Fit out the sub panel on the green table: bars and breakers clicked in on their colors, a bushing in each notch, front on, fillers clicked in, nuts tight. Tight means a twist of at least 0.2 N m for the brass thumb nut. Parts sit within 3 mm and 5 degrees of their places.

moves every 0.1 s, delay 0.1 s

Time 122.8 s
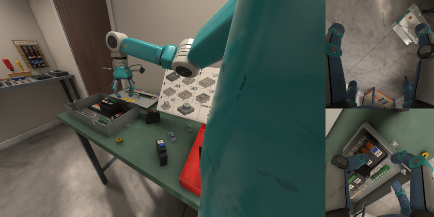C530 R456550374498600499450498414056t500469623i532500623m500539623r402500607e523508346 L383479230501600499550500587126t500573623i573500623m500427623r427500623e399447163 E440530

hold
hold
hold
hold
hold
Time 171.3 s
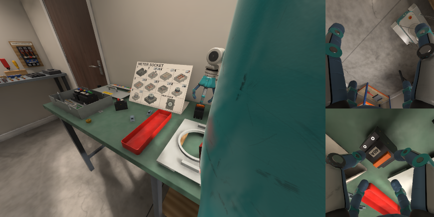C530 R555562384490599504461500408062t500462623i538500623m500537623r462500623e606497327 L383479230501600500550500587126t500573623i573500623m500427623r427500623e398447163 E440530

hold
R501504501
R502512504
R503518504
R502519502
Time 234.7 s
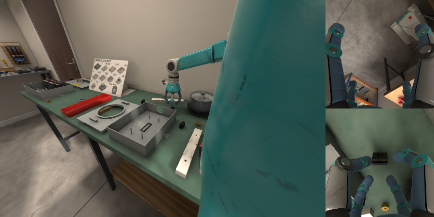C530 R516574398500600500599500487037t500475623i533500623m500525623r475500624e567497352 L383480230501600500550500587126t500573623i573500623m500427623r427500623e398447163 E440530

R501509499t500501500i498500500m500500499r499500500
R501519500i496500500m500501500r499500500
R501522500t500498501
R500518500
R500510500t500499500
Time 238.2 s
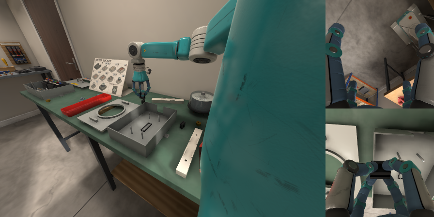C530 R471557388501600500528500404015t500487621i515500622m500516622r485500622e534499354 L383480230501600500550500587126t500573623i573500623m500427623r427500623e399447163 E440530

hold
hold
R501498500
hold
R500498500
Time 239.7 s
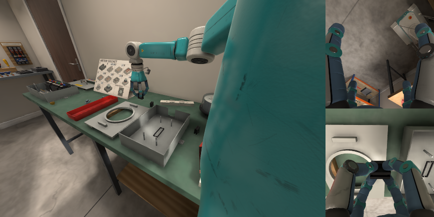C530 R470557388500600500528500404015t500487621i515500622m500516622r485500622e534499354 L383479230501600500550500587126t500573623i573500623m500427623r427500623e398447163 E440530

B553500500
B557500500
B561500500
B564500500
B567500501
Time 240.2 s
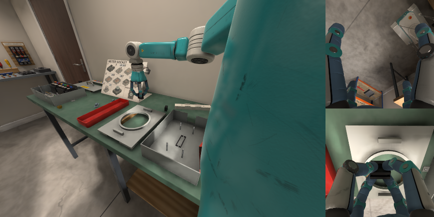C530 R470557388500600500528500404015t500487621i515500622m500516622r485500622e530499356 L383479230501600500550500587126t500573623i573500623m500427623r427500623e395447165 E440530

Rt500533471i456501445m500455443r544501443 B569500501
B571500501
B572500501
B574500501
B575500501
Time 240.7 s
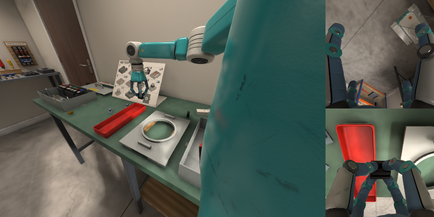C530 R470557388501600500528500404015t500487621i515500622m500516622r485500622e530499356 L383479230501600500550500587126t500573623i573500623m500427623r427500623e395447165 E440530

B575500501
B575500501
B575501502
B574501502
B573501500
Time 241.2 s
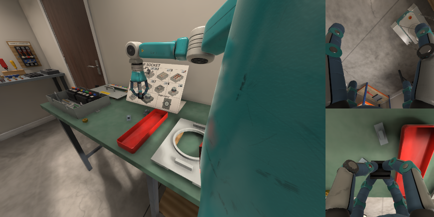C530 R470557388501600500528500404015t500487621i515500622m500516622r485500622e531499356 L383480230501600500550500587126t500573623i573500623m500427623r427500623e395447165 E440530

Rt500532473i456501445r544501443 B572501499
B570501499
Ri456501445r544501443 B567500499
Ri456501445r544501443 B564500499
Ri456501444m500456442r544501442 B562500499
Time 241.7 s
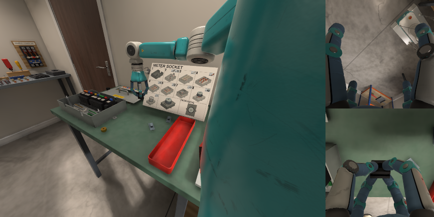C530 R471557388501600500528500404015t500487621i515500622m500515622r485500622e531499355 L383480230501600500550500587126t500573623i573500623m500427623r427500623e396447164 E440530

Ri456501444r544501442 B559500499
Ri456501444r544501442 B555500499
Ri456501444r544501442 B551500499
Ri456501444r544501442 B547500499
Ri456501444r544501442 B542500499
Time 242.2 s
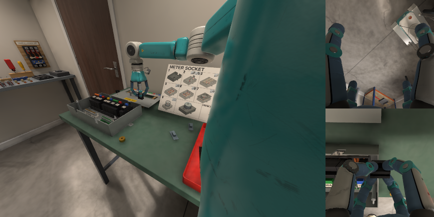C530 R471557388501600500528499404015t500487621i515500622m500515622r485500622e532499355 L383480230501600500550500587126t500573623i573500623m500427623r427500623e397447164 E440530

Ri456501444r544501442 B537500499
Ri456501444r544501442 B533500499
Ri456501444r544501442 B528500499
Rt500532474i456501444r544501442 B523500499
Ri456501444r544501442 B518500499
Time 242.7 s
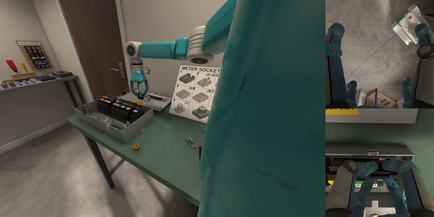C530 R471557388501600500528499404015t500487621i515500622m500515622r485500622e533499354 L383480230501600500550500587126t500573623i573500623m500427623r427500623e398447163 E440530

Ri456501444r544501442 B512500500
Ri456501444r544501442 B507500500
Ri456501444r544501442
Ri456501444r544501442
Ri456501444r544501442
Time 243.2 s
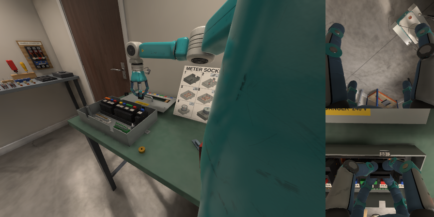C530 R471557388501600500528500404015t500487621i515500622m500515622r485500622e534499354 L383480230501600500550500587126t500573623i573500623m500427623r427500623e399447163 E440530

Rt500531474i456501444r544501442
Ri456502444r544501441
Ri456502444r544501441
Ri456502444r544501441
Rt500531475i456502444r544501442
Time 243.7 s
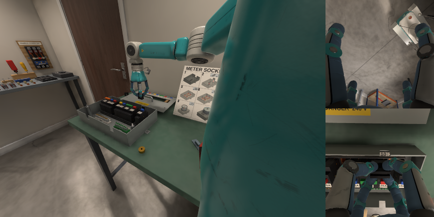C530 R471557388501600500528500404015t500487621i515500622m500515622r485500622e534499354 L383480230501600500550500587126t500573623i573500623m500427623r427500623e399447163 E440530

Ri456502444m500456441r544501442
Ri456502444r544501441
R503502498499500501500i456502444r544501441
R508510496496500502500i456502444r544501441
R510516495495500502500i456502444r544501441
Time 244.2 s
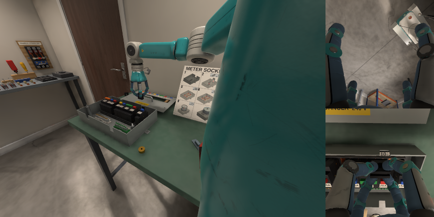C530 R471558387500600498528499404015t500487621i515500622m500515622r485500622e535500353 L383480230501600500550500587126t500573623i573500623m500427623r427500623e399447163 E440530

R506517497i456502444r544501441
R502513498i456502444r544501441
R500506499i456502444r544501441
Ri456502444r544501442
Rt500531476i456502444r544501441
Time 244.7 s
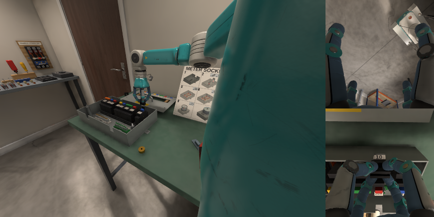C530 R473565386498600495528495404015t500487621i515500622m500515622r485500622e536503352 L383480230501600500550500587126t500573623i573500623m500427623r427500623e399447163 E440530

Ri456502444r544501441
R501499499i456502444r544501441
R500501499499500500500i456502444r544502441
R500503499i456502444r544502441
R501503500i456502444r544502441
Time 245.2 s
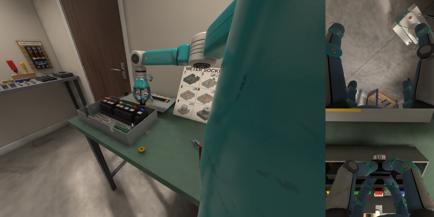C530 R473566386499600494528495404015t500487621i515500622m500515622r485500622e536503352 L383480230501600500550500587126t500573623i573500623m500427623r427500623e398447163 E440530

Ri456502444r544502441
R502500501i456502444r544502441
R501501501i456502444r544502441
R500502499i456502444r544502441
R500502499i456502444r544502441
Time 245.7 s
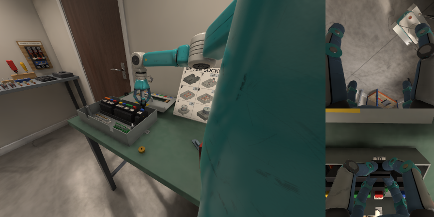C530 R473567386499600494528494404015t500487621i515500622m500515622r485500622e535504352 L383480230501600500550500587126t500573623i573500623m500427623r427500623e398447163 E440530

Ri456502443r544502441
Ri456502443r544502441
Rt500530476i456502443r544502441
Ri456502443m500456440r544502441
R501501499i456502443r544502441
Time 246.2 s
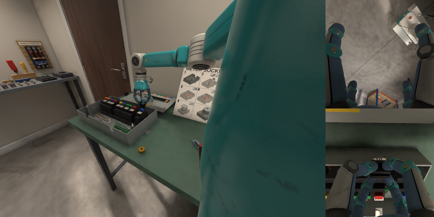C530 R473568386499600494528494404015t500487621i515500622m500515622r485500622e535504352 L383480230501600500550500587126t500573623i573500623m500427623r427500623e399447163 E440530

R501508499i456502443r544502441
R501514499i456502443r544502441
R501515500t500530477i456502443r544502441
R501512500i456502443r544502441
Ri456502443r544502441
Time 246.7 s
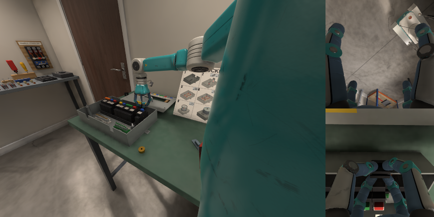C530 R473574386499600494528494404015t500487621i515500622m500515622r485500622e533506350 L383480230501600500550500587126t500573623i573500623m500427623r427500623e399447163 E440530

R501501499i456502443r544502441
Ri456502443r544502441
Ri456502443r544502441
Rt500518489i467502473m500466471r534502472
Rt500502499i496500498m500496498r504500498
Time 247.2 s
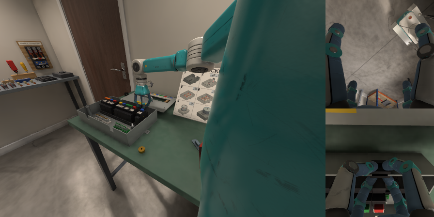C530 R473574386498600494528495404016t500486621i515500622m500515622r485500622e533506351 L383480230501600500550500587126t500573623i573500623m500427623r427500623e398447163 E440530

Rt500499500i501500500m500501500r499500500
Rt500498500i503500500m500503500r497500500
Rt500497500i504500500m500504500r497500500
Rt500497500i504500500r497500500
Rt500497500m500503500
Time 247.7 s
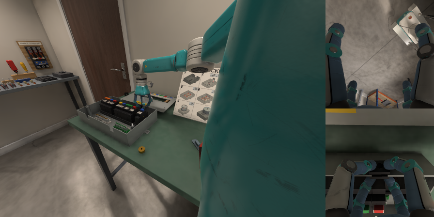C530 R473575386499600494528495404024t500482622i519500622m500520623r481500623e533506350 L383480230501600500550500587126t500573623i573500623m500427623r427500623e398447163 E440530

hold
Rt500499500m500501500
Rt500499500i501500500m500501500r498500500
R500492500t500498501i502500500
R500481500t500497501m500501500
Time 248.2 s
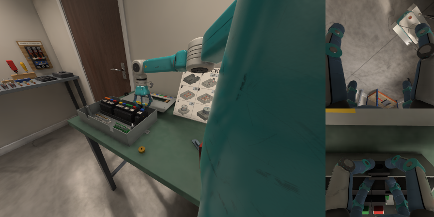C530 R473574386499600494528494404028t500480622i521500622m500521623r479500623e533506350 L383480230501600500550500587126t500573623i573500623m500427623r427500623e398447163 E440530

R501470500
R502466499i501500501
R501471499
R500484499r499500500
hold
